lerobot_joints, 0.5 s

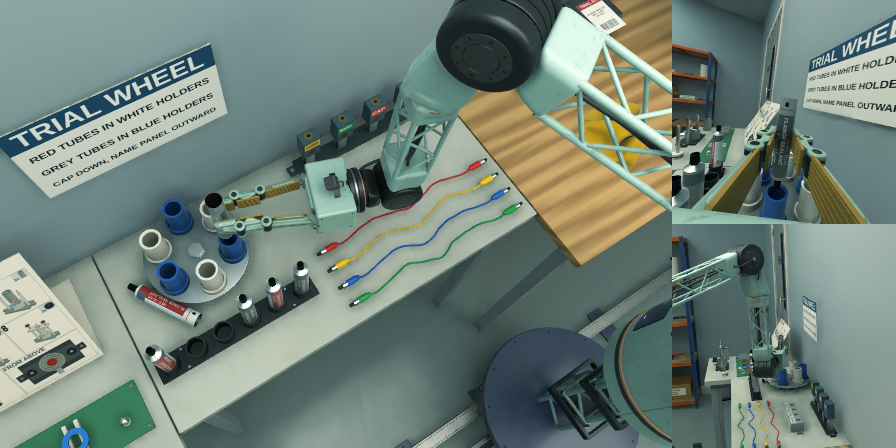R joints -31 67 111 -40 -88 2, 726 664 1103, 33 94 -1, 94 -33 0, 29. Torso joints 333. Base. Camera 263 751 2099, 31 -24 -92, -53 -85 4
{"j1.pos": -30.6, "j2.pos": 67.0, "j3.pos": 110.8, "j4.pos": -40.3, "j5.pos": -88.0, "j6.pos": 1.6, "grip.pos": 17, "t1.pos": 332.5, "forward.pos": 0.0, "left.pos": 0.0, "turn_left.pos": 0.0}

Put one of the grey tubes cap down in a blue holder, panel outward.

{"j1.pos": -30.5, "j2.pos": 69.8, "j3.pos": 109.2, "j4.pos": -40.3, "j5.pos": -88.9, "j6.pos": 0.8, "grip.pos": 16, "t1.pos": 332.5, "forward.pos": 0.0, "left.pos": 0.0, "turn_left.pos": 0.0}
